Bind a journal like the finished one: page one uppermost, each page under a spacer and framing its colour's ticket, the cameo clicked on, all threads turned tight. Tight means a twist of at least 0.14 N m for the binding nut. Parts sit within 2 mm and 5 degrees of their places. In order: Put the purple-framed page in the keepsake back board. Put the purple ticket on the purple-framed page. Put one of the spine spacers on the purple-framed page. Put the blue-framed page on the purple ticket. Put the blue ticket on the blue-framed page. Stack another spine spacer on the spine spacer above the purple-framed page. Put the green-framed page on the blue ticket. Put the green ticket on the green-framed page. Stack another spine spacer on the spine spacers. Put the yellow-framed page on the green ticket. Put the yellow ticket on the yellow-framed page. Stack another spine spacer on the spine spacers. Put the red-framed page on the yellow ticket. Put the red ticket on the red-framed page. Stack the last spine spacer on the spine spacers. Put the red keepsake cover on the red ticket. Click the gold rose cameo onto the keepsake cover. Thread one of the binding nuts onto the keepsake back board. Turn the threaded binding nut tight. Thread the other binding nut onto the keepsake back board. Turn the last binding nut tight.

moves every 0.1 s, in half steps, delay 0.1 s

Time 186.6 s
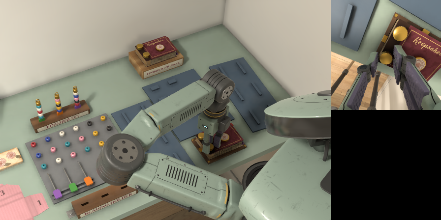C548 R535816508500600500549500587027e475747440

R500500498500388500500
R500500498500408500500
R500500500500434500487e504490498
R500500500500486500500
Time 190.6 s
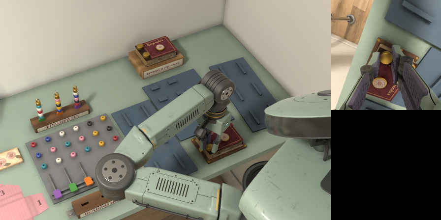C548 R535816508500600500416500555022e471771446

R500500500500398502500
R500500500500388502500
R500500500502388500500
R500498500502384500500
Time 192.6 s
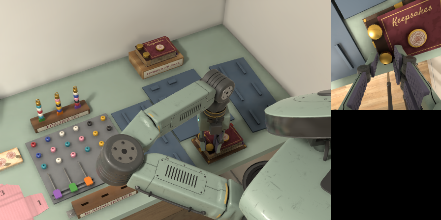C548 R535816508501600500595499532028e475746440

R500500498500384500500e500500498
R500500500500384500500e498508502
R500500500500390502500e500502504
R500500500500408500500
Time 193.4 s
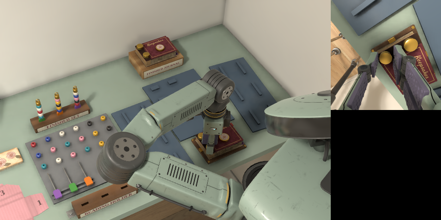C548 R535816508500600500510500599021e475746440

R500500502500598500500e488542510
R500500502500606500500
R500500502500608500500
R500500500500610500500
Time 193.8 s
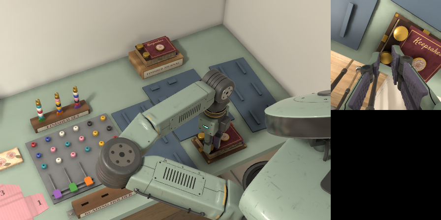C548 R535816508500600500563500577020e473752442

R500500500500610500500
R500500500500608500500
R500500500500610500500e494540508
R500500502500610500500
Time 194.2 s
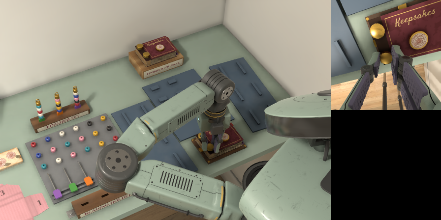C548 R535816508500600500600500500020e472761443

R500500502498608500500
R500500500498610500500
R502500500500610500500
R502500500500610500500e500508504
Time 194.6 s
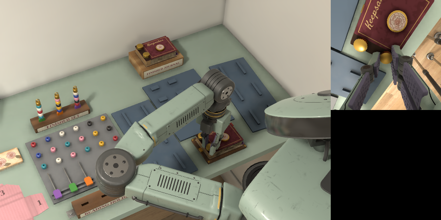C548 R535816508500600500578500437020e471766445

R502500500500610500500e502494502
R500500500500610500500
R500500500498610500500
R500500500498612500500e500492500
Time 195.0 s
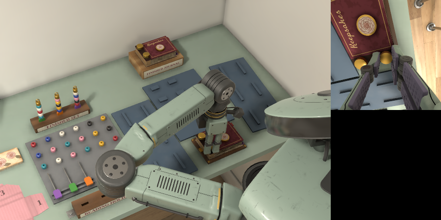C548 R535816508500600500512500401020e471767445

R500500500498612500500e500486498
R500500500500612500500
R500500500500610500500
R500500500500590500500e500492498
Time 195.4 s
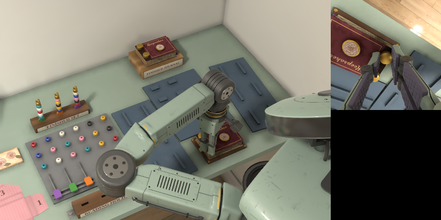C548 R535816508500600499432499427020e471769446

R500500500502568500500e502474492
R500500500500538500500
hold
R500500500
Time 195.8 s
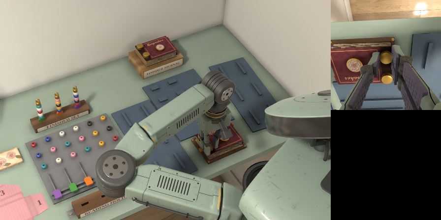C548 R535816508500600501409500458020e471766444

hold
R500500500500502500510
R500500500500502500508
hold
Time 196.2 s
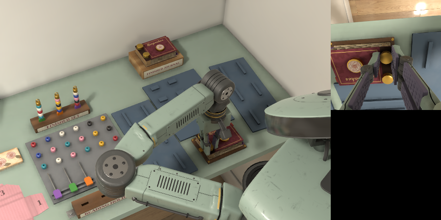C548 R535816508500600500408500460022e471766444

hold
hold
hold
R500482500
R500458500500500500540
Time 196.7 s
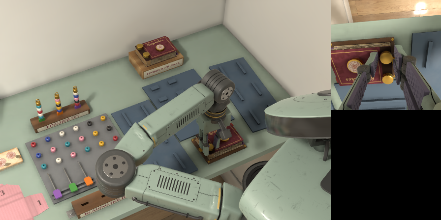C548 R535816508500600500408500460028e471766444

R500430500500500500540
R500410500500500500540e514420490
R500398500500500500540e518412488
R500404500500500500540e518432494
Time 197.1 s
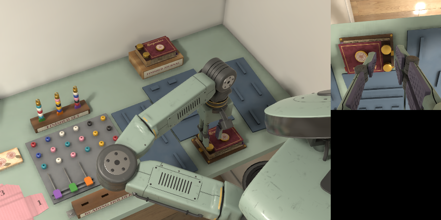C548 R535803508500600500408500460038e473757444

R500424500500500500540
R500452500498500500540
R500478500498500500540
R500494500500500500540
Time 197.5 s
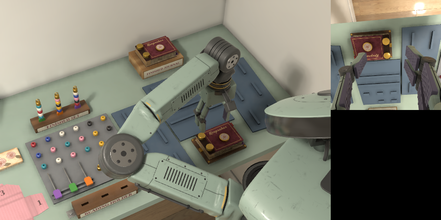C548 R535787508500600500408500460073e475747443

R500500500500500500538
hold
hold
hold
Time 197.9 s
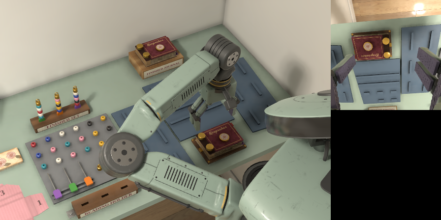C548 R535786508500600500408500460108e476746443

hold
hold
hold
hold
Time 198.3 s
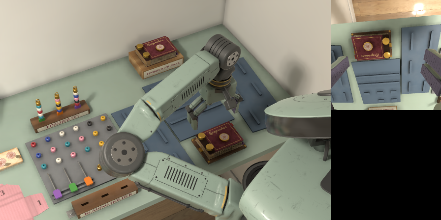C548 R535786508500600500408500460120e476746443

hold
hold
hold
hold
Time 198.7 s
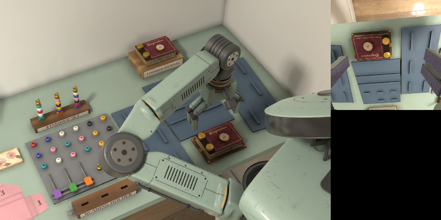C548 R535786508500600500408500460120e476746443

hold
hold
hold
hold
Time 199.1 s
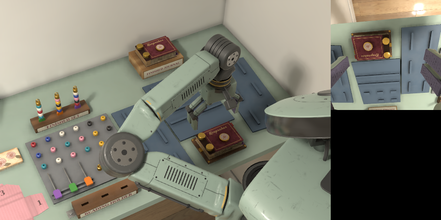C548 R535786508500600500408500460120e476746443

done
